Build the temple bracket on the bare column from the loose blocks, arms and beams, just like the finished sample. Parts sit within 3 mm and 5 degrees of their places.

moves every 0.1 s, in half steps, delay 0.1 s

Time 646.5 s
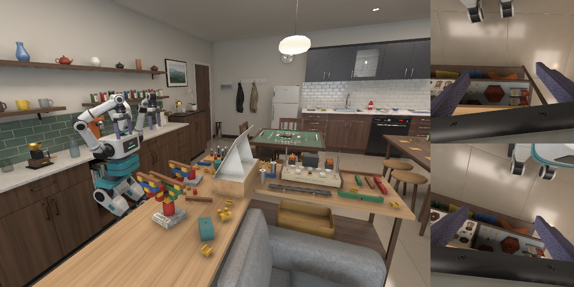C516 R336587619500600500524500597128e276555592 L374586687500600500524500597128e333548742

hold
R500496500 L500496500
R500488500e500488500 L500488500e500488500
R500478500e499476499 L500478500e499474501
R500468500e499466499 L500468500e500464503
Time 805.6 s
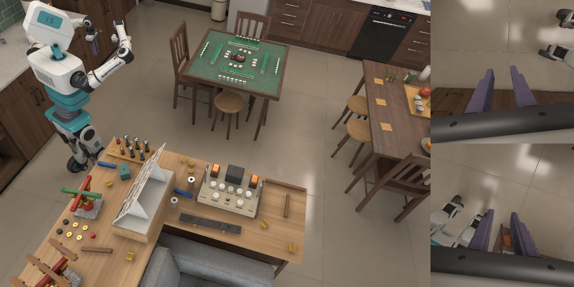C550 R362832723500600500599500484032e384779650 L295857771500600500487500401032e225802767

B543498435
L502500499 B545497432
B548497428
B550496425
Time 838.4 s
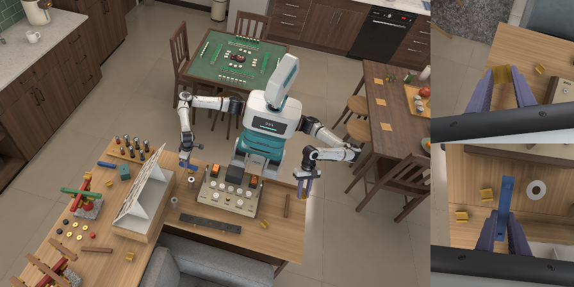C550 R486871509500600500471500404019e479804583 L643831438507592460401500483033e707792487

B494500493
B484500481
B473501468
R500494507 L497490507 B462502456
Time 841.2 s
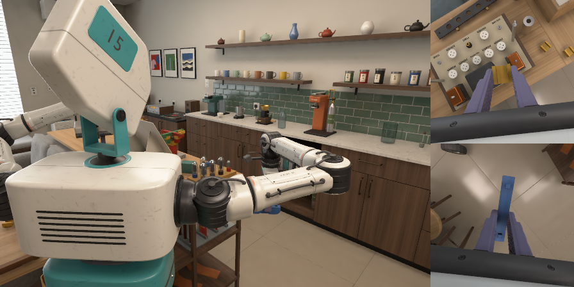C516 R553632480500600500512500599019e574566407 L386593523487592538594500533033e334554470

L504500500 B557496431
R501502498 B560496428
B563496425
B565496422
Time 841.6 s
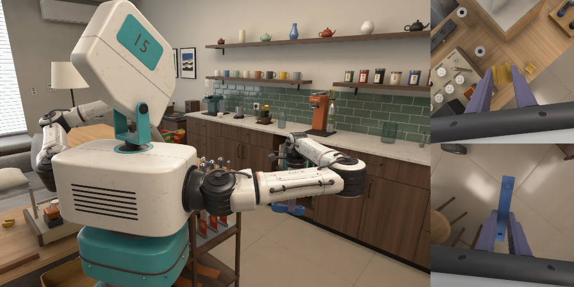C516 R576632478500600500533500594019e581566402 L423593556495592540599500512033e362554517

B567495420
B568495419
R503500499 B568495419
B568495418
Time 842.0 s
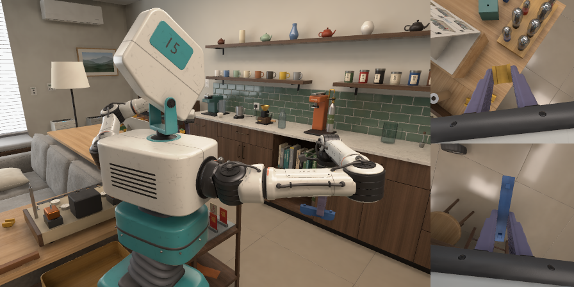C516 R602632469500600500556500583019e588566394 L473593584505592540599500487033e404554561

B569495418
B568495419
B566495421
B565495423
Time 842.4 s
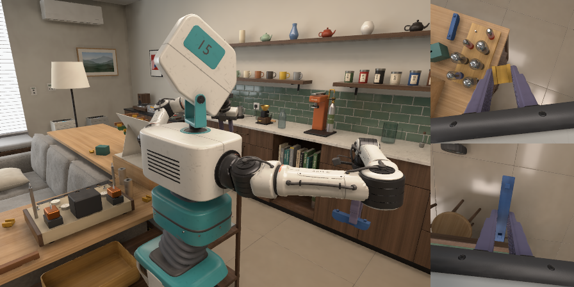C516 R625632455500600500575500566019e592566386 L530593598515592537593500462033e457554593

B563495425
B560496428
B557497431
L498498499 B554497435
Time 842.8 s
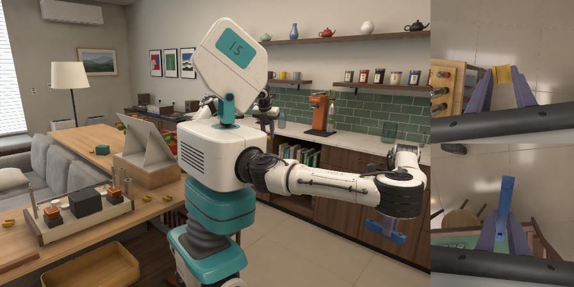C516 R643632436500600500588500547019e594566377 L582593598523592533581500442033e509554610

B550497440
R500500500 B546497445
L498498499501500498500 B542498450
B538499455
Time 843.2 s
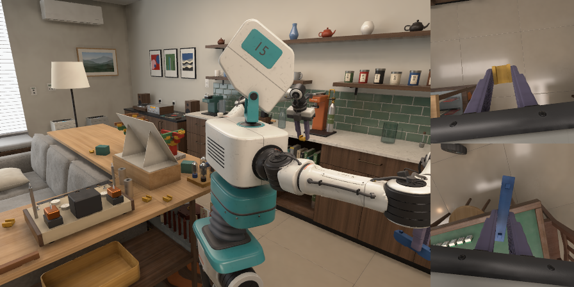C516 R653632419500600500595500530019e595566370 L623593589529592528569500428033e552554614

B533499461
R499500502 L497500501 B527499467
B522499474
L497498501 B516500480
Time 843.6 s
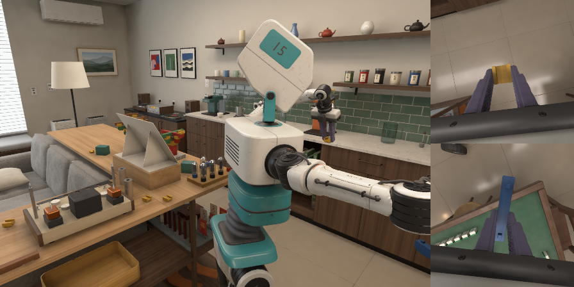C516 R658632407500600500598500519019e595566366 L648593579532591525561500421033e577554613

B511500487
R501502503 L496504503 B506500493
L497504501 B503500500
B503500505
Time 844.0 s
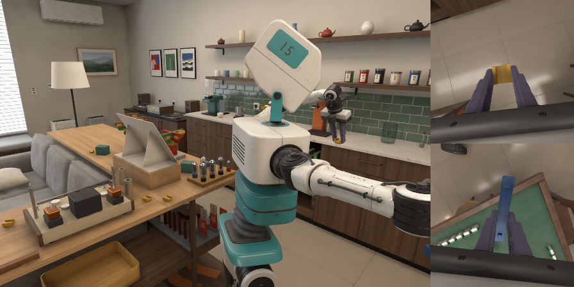C516 R659633404500600500599500516019e595566365 L655593576533591524558500419033e583555613

R498500499 B507500509
B513500513
B517501518
B521501522
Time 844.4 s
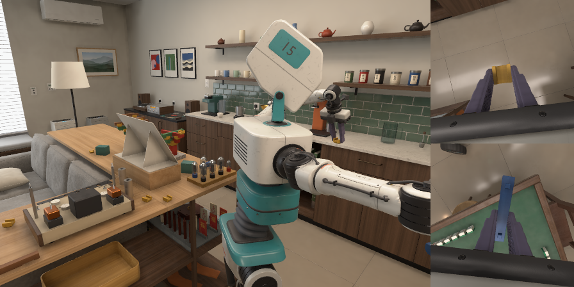C516 R666633409500600500598500519019e605566368 L655593581533591525561500420033e583555616

R501494503 L499496502 B524501526
L499496502 B528500530
B531501535
R502500501 B535501539
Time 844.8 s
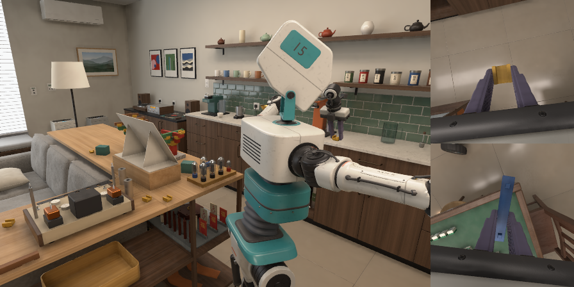C516 R683632423500600500596500527019e628566378 L658593593530591527567500426033e583554622

B538502542
R501500503 B542502546
B545502550
B548502553
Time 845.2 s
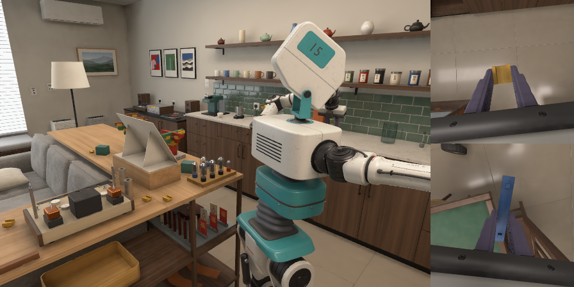C516 R709632448500600500591500540019e661566397 L660593614526591531577500436033e581554632

L499500502 B551503556
B553503560
B556503563
B559503565
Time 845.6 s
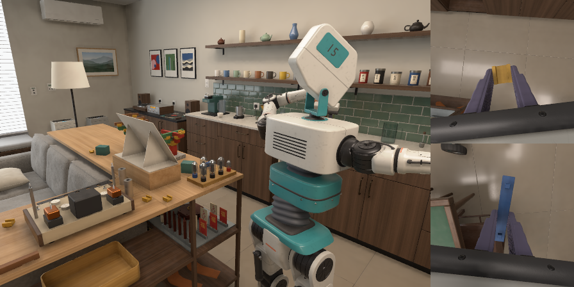C516 R736632486500600500583500556019e700566428 L658593640520591535587500451033e577554644

B561504568
R501500503 B563504571
B565505572
B567505574
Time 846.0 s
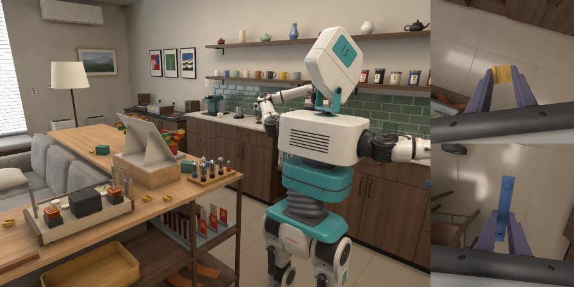C516 R759632537500600500569500573019e737566473 L650593670512591539596500471033e570554657

B569505576
B570505578
B571505579
B571505580
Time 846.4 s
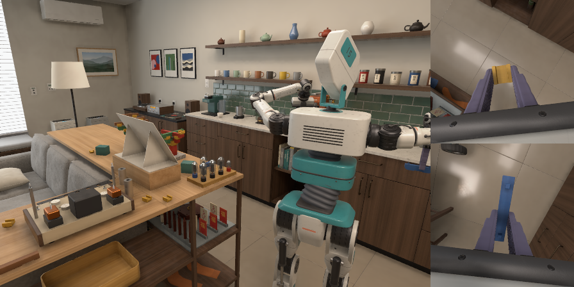C516 R772632597500600500549500587019e765566531 L634593701503591541600500494033e559554669

B572505580
B573505581
B574506582
B573506582
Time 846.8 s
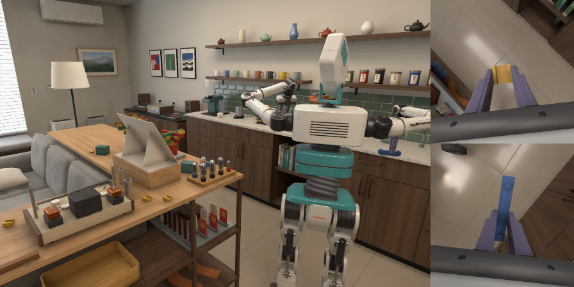C516 R769632662500600500526500597019e779566596 L610593728492591540598500519033e545554678

B573505581
L496500498 B573505581
B572505580
B571505579
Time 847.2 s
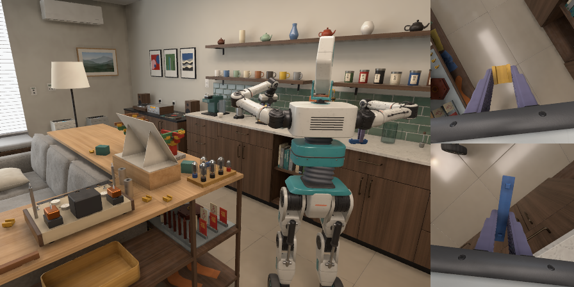C516 R750632725500600500501500600019e776566664 L579593748482591537590500544033e529554684

B570505578
B569505577
B568505575
B566505573
